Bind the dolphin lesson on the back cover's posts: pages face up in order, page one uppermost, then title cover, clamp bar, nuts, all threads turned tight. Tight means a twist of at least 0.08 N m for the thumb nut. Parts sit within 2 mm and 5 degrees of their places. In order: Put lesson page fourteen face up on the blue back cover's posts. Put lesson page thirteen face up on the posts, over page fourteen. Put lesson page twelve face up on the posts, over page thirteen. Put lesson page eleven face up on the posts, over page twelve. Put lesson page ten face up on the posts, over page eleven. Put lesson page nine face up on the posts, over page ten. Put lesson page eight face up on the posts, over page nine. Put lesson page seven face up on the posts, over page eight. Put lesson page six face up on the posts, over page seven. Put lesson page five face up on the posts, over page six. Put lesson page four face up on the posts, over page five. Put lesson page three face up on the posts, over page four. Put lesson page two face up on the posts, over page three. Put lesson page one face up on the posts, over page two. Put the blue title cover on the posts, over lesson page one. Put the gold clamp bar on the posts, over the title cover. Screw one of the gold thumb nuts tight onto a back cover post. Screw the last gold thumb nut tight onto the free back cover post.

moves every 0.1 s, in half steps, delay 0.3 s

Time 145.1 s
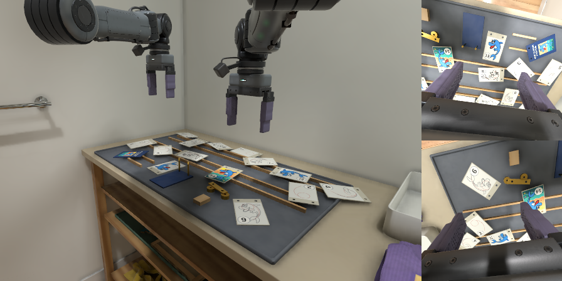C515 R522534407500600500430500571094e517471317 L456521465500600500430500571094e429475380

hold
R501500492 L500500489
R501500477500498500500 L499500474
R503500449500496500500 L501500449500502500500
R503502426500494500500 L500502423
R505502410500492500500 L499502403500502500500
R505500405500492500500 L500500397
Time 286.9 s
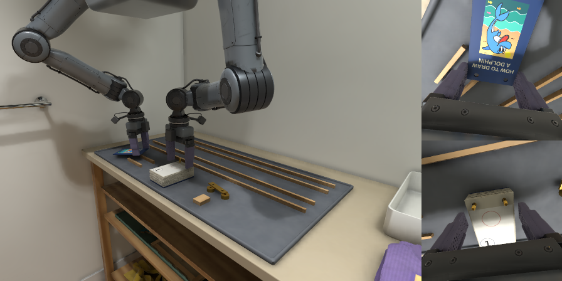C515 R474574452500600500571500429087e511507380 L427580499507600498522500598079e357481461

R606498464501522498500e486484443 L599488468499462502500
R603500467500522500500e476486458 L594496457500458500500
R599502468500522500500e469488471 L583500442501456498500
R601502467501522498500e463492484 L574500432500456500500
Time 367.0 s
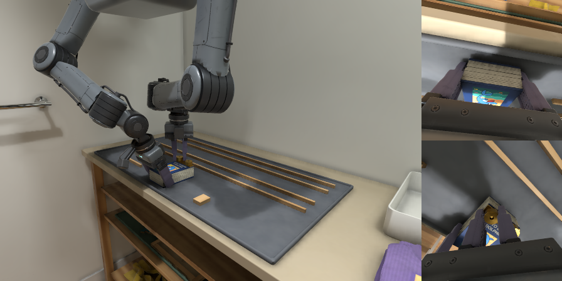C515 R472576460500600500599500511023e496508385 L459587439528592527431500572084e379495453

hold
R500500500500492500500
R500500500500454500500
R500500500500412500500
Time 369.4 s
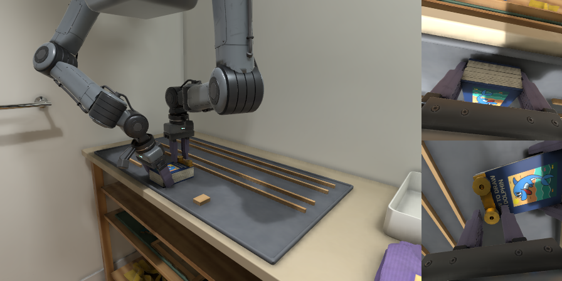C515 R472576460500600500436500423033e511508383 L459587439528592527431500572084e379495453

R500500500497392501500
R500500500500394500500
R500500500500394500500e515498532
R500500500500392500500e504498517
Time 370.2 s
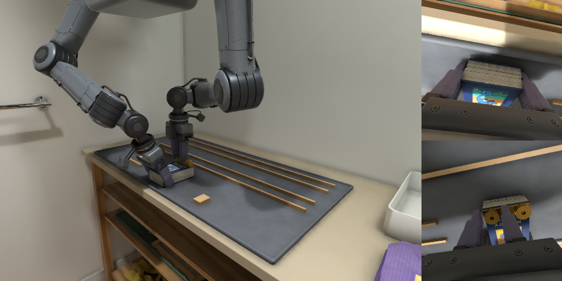C515 R472576460500600500583500445033e513508393 L459587439528592527431500572084e379495453

R500500500500438500500
hold
hold
hold
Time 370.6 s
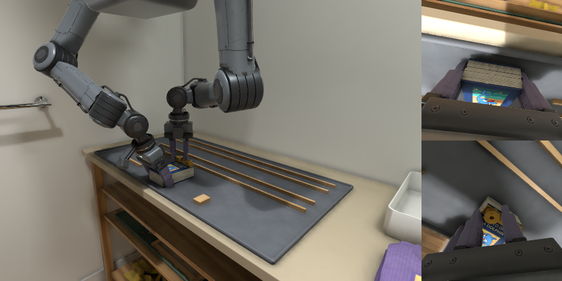C515 R472576460500600500600500509033e513508393 L459587439528592527431500572084e379495453

R500500500500500500500
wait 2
R500500500500546500500
R500500500500594500500
R498500499500608500504
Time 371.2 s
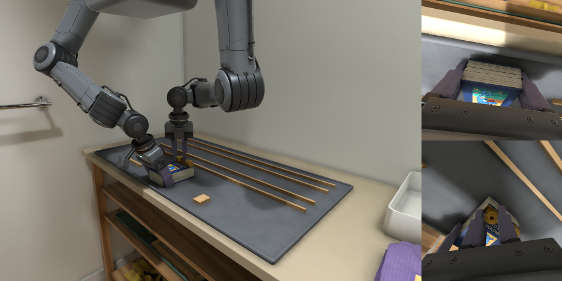C515 R472576460500600500599500511023e514508394 L459587439528592527431500572084e379495453

R498500499500608500500
R498500499500608500500
R500500500500608500500
R500500500500608500500
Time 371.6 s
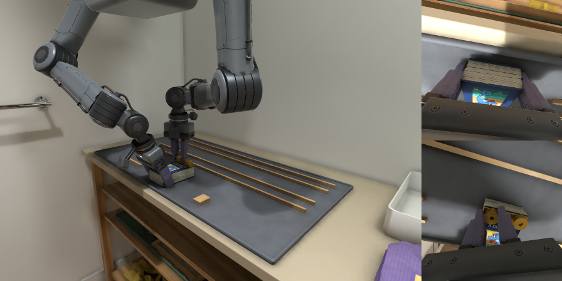C515 R472576460500600500585500447023e511508386 L459587439528592527431500572084e379495453

R500500500500610500500
R500500500500608500500
R500500500500606500500
R500500500500608500500
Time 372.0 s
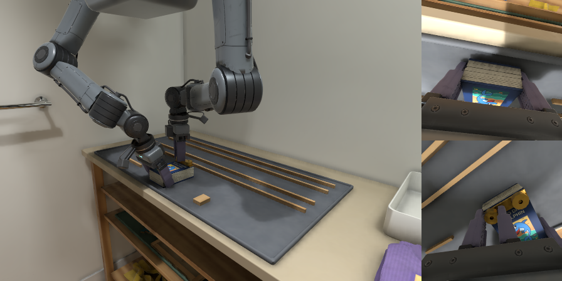C515 R472576460500600500506500400023e510508381 L459587439528592527431500572084e379495453

R500500500500608500500
R500500500500608500500
R500502500500608500500
R500500500500606500500
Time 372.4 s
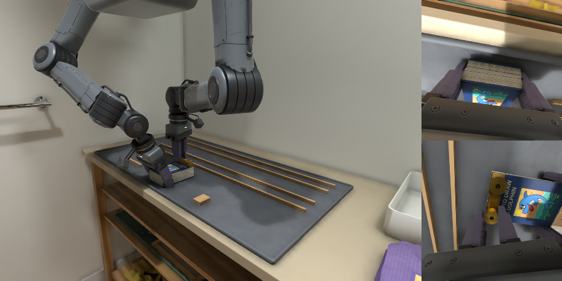C515 R472576460500600500430500428023e510508379 L459587439528592527431500572084e379495453

R500500500500606500500
R500500500500608500500
R500500500500608500500
R500502500500606500500
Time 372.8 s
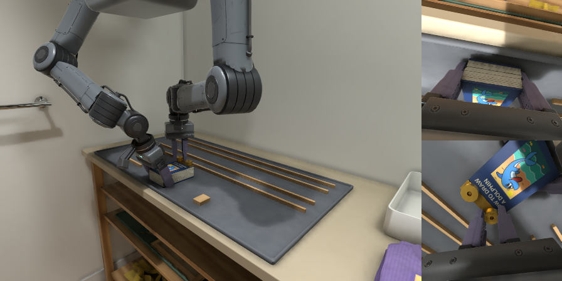C515 R472576460500600500400500493023e508508379 L459587439528592527431500572084e379495453

R500502500500606500500e479502515
R500500500501608498500
R500500500500608500500
R500500500500608500500
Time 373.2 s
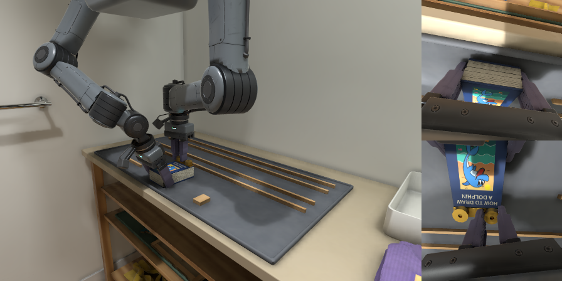C515 R472576460500600500428500570023e505508381 L459587439528592527431500572084e379495453

R498500499500608500500
R498502499500606500500e466498510
R498500499500606500500e481498505
R500500500500606500500e493498502
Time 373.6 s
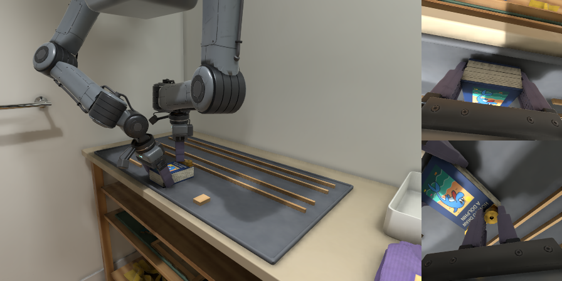C515 R472576460500600500515500599022e499508384 L459587439528592527431500572084e379495453

R500500500500608500500e497500501
R500500500500608500500e500500500
R500500500500600500500e502500501
R500500500500562500500
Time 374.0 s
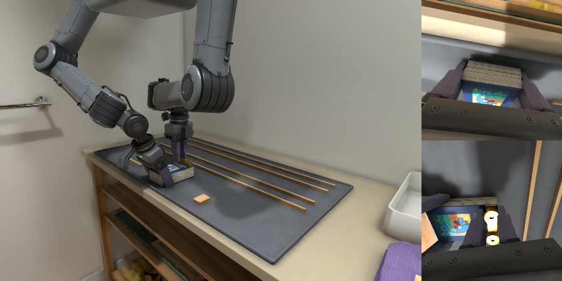C515 R472576460500600500577500564022e496508385 L459587439528592527431500572084e379495453

hold
R500500500500502500500
hold
R500500500500500500510
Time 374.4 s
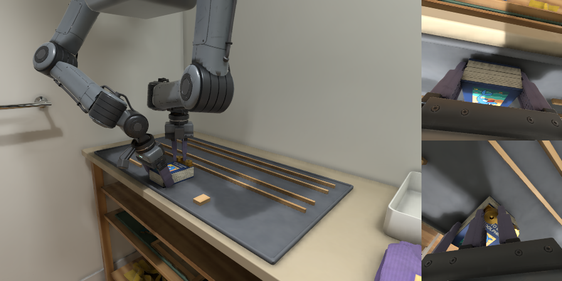C515 R472576460500600500599500511022e495508385 L459587439528592527431500572084e379495453

hold
hold
hold
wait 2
R500500500500492500500
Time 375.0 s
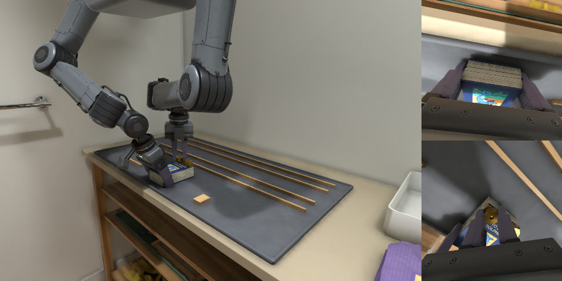C515 R472576460500600500599500511032e495508385 L459587439528592527431500572084e379495453

R500500500500454500500
R500500500500412500500
R502500501500396500500
R500500500500394500500
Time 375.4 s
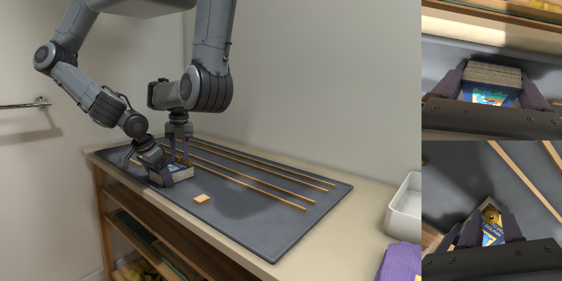C515 R472576460500600500594500535032e497508385 L459587439528592527431500572084e379495453

R500500500500392500500
R500500500499392502500
R500500500499392502500
R498500499499394502500
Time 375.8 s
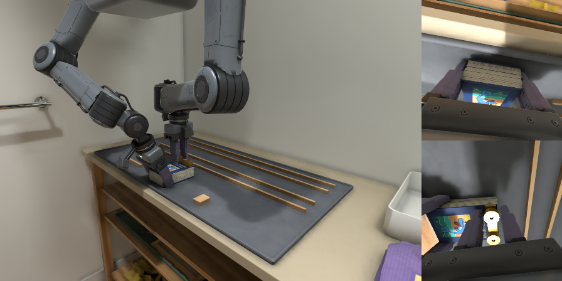C515 R472576460501600500546500589032e505508382 L459587439528592527431500572084e379495453

R500500500500394500500
R500500500502392501500
R500500500499392502500
R498500499499394502500
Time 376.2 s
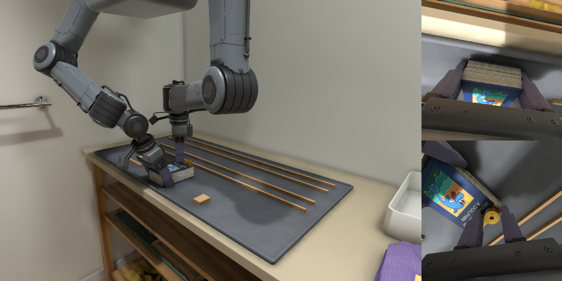C515 R472576460501600500455500589032e508508380 L459587439528592527431500572084e379495453

R497500501500394500500
R500500500500392500500
R500500500499392502500
R500500500499394502500
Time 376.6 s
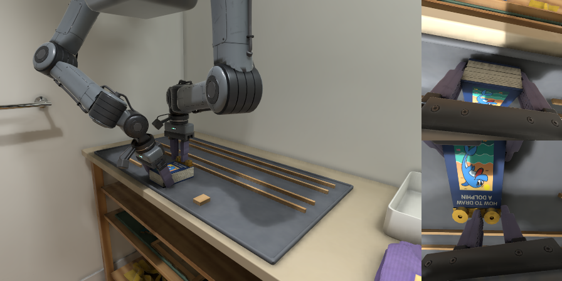C515 R472576460501600500407500537032e510507379 L459587439528592527431500572084e379495453

R500500500500394500500
R500500500500392500500
R500500500500392500500e501502524
R500500500500392500500
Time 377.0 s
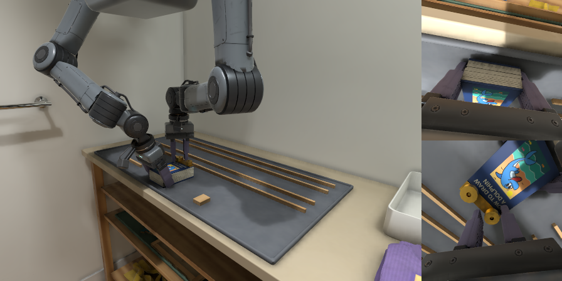C515 R472576460500600500410500456032e510508380 L459587439528592527431500572084e379495453

R500500500500392500500
R499500502500394500500
R500500500498394499500
R500500500498394499500
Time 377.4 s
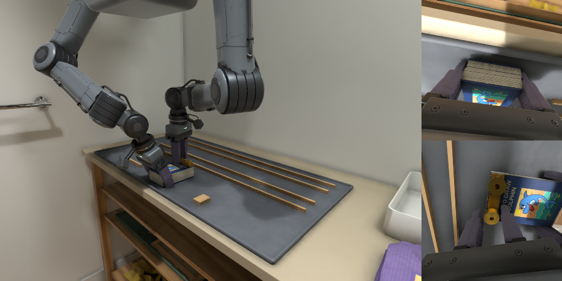C515 R472576460500600501474501404032e512508386 L459587439528592527431500572084e379495453

R498500499499394502500e506500528
R502500501500392500500e504500512
R501502498498392499500e499500504
R498500499498392499500e497498501
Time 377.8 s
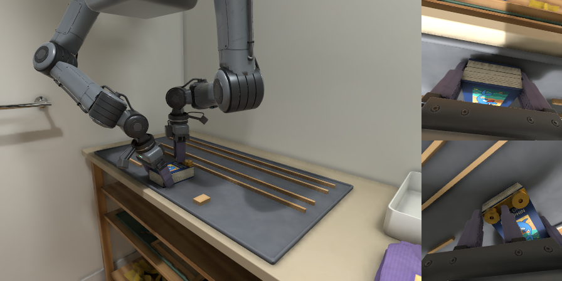C515 R472576460500600500554500416032e514508393 L459587439528592527431500572084e379495453

R498500499500392500500e500500500
R500500500500400500484e500502500
R502500501500440500500
R500500500499480502500
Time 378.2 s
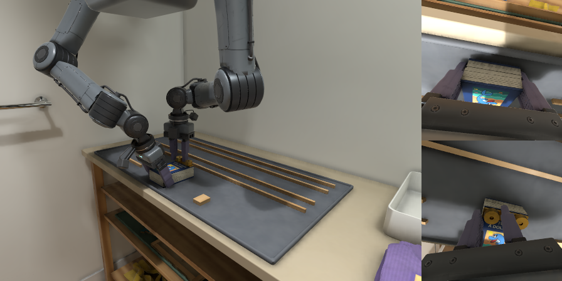C515 R472576460500600500600500493032e513508393 L459587439528592527431500572084e379495453

R500500500
hold
hold
R500500500500500500494
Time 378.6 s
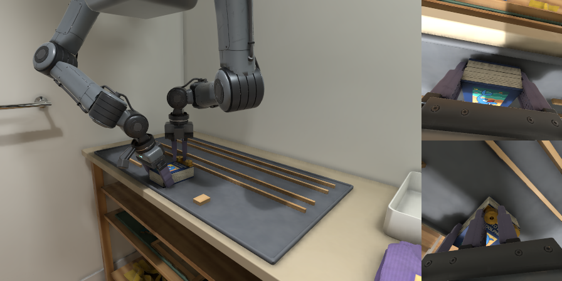C515 R472576460500600500599500511022e513508394 L459587439528592527431500572084e379495453

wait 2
R500500500500548500500
R500500500500594500500
R500500500500606500500
R500500500500608500500
R500500500500610500500
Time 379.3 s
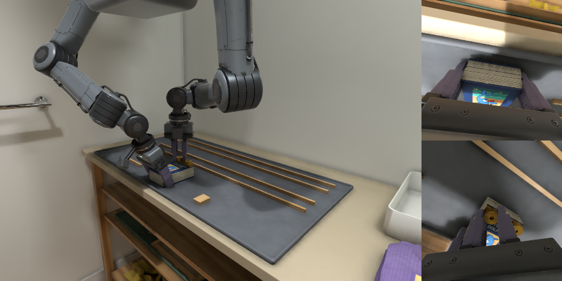C515 R472576460500600500594500466022e512508390 L459587439528592527431500572084e379495453

R500500500500608500500
R500500500500608500500
R500500500500608500500
R500500500500606500500
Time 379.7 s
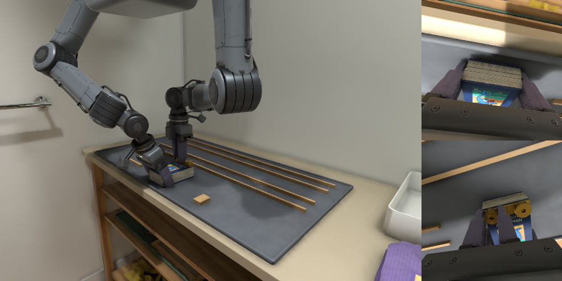C515 R472576460500600500537500407022e510508383 L459587439528592527431500572084e379495453

R500500500500608500500
R500500500498608499500
R500500500498606499500
R500500500500606500500
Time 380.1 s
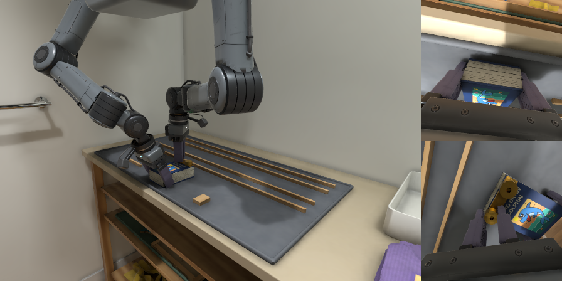C515 R472576460500600500456500410022e510508380 L459587439528592527431500572084e379495453

R500500500500608500500
R500500500500608500500
R500500500500608500500
R500500500500606500500
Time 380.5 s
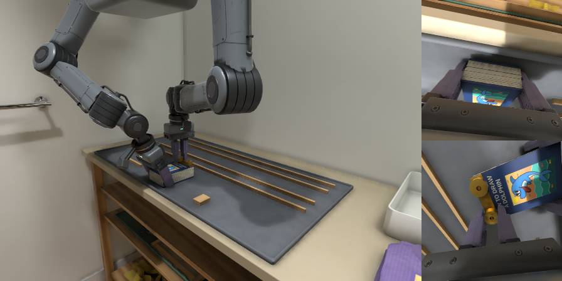C515 R472576460500600500404500473022e509507379 L459587439528592527431500572084e379495453

R500500500500606500500
R500500500500608500500
R500500500500608500500
R500500500500606500500e474502518
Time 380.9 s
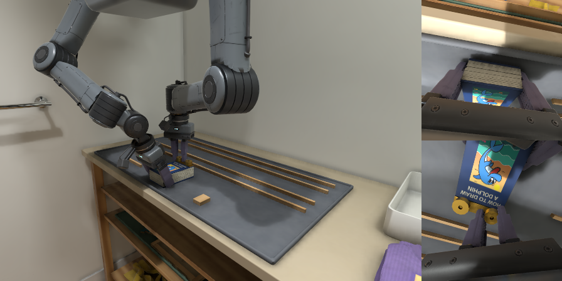C515 R472576460500600500410500544022e507508380 L459587439528592527431500572084e379495453

R500500500500608500500
R500500500500608500500
R500500500500606500500
R500500500500608500500e473498513
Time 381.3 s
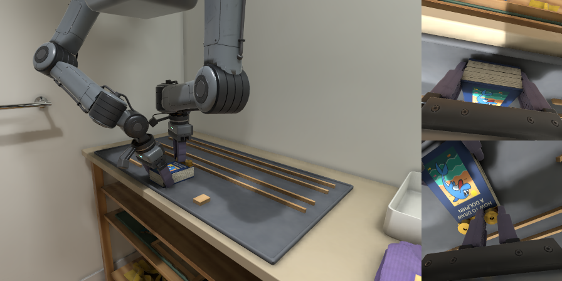C515 R472576460500600500473500596022e501508383 L459587439528592527431500572084e379495453

R498500499500608500500e489500506
R500500500500608500500e497500503
R500500500500608500500e499498502
R500500500500608500500e499498502
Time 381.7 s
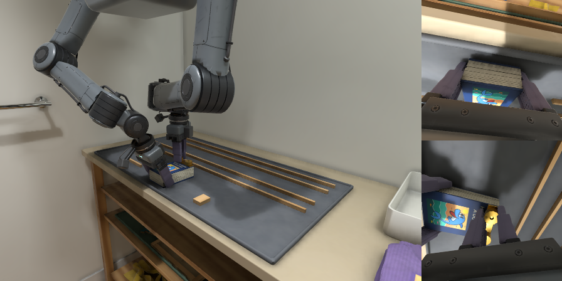C515 R472577460500600500561500579023e496508385 L459587439528592527431500572084e379495453

R500500500500602500500e499500502
R500500500500564500491
hold
R499500497500504500500
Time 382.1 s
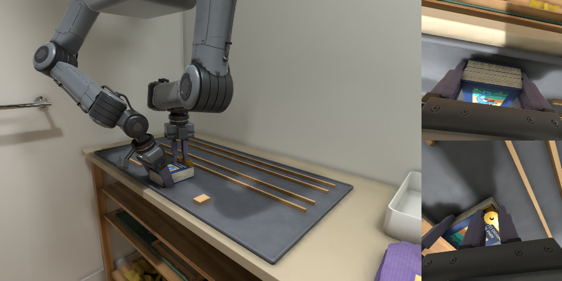C515 R472577460500600500598500520023e495508385 L459587439528592527431500572084e379495453

hold
R498500499500500500504
hold
hold
R498500499500536500500e498498499
